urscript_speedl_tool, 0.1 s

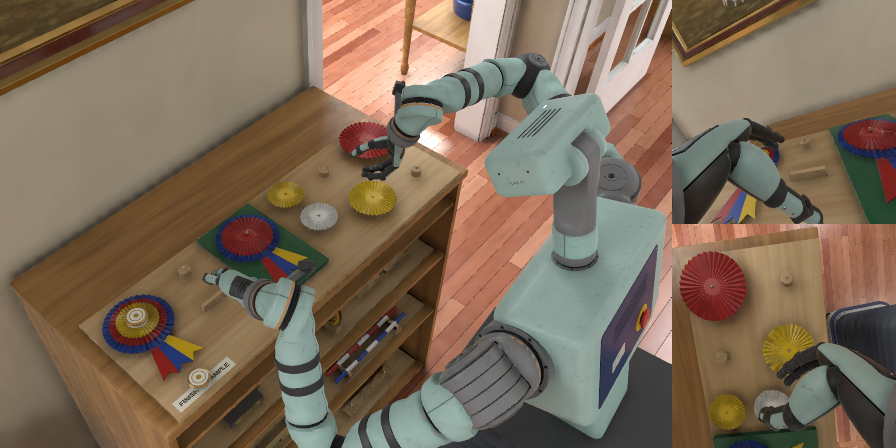R 57 937 1046, -86 49 13, 49 87 0, 38, tips 13 14 104, 18 65 105, 4 65 105. L -166 968 750, -9 85 51, 92 27 -29, 81, tips 13 9 104, 18 -88 105, 4 -88 105. Base. Camera 1073, 0 73 68, 100 -1 0

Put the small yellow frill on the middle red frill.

speedl(in_tool([0.162, 0.063, -0.168, -0.06, 0.20, 0.24]), a=5) # right
rq_move(134) # right
set_thumb([0.000, 0.000, 0.000]) # right
set_index([0.000, 0.000, 0.000]) # right
set_middle([0.000, 0.000, 0.000]) # right
speedl(in_tool([0.194, -0.036, 0.114, -0.32, -0.21, 0.58]), a=5) # left
rq_move(0) # left
set_thumb([0.000, 0.000, 0.000]) # left
set_index([0.000, 0.000, 0.000]) # left
set_middle([0.000, 0.000, 0.000]) # left
set_base([0.000, 0.000, 0.00])
